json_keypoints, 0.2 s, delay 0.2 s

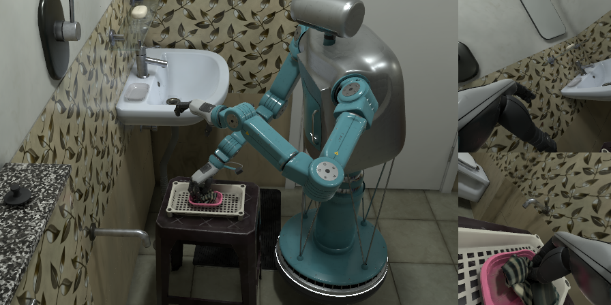R 557 -7 576, 20 8 -98, 92 34 21, 0, tips 12 35 125, 18 49 125, 4 49 126. L 575 125 988, 25 -51 -82, -70 49 -52, 91, tips 15 6 124, 21 -100 126, 4 -100 126. Base. Camera 706 1509 1849, -14 -81 -58, -99 17 1
{"right": {"points": [533.4, -16.4, 693.1, 548.2, -10.8, 573.8, 566.5, -4.0, 578.0], "thumb": [12.4, 34.9, 125.3], "index": [18.4, 48.5, 124.7], "middle": [4.4, 48.8, 125.5]}, "left": {"points": [544.5, 186.0, 1086.7, 535.7, 152.0, 959.3, 613.6, 97.9, 1016.5], "thumb": [14.6, 6.1, 124.5], "index": [20.9, -99.6, 125.8], "middle": [4.0, -99.7, 125.7]}, "base": [0.0, 0.0, 0.000]}

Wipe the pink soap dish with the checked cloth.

{"right": {"points": [495.7, -7.0, 689.9, 510.1, -1.7, 570.4, 528.7, 5.1, 574.7], "thumb": [18.8, 72.1, 108.2], "index": [17.9, 26.1, 113.5], "middle": [4.9, 37.2, 119.1]}, "left": {"points": [545.2, 186.4, 1086.5, 536.5, 152.2, 959.2, 614.2, 98.3, 1016.3], "thumb": [14.6, 5.3, 124.5], "index": [20.8, -98.9, 125.8], "middle": [4.0, -99.9, 125.7]}, "base": [0.0, -0.2, 0.000]}
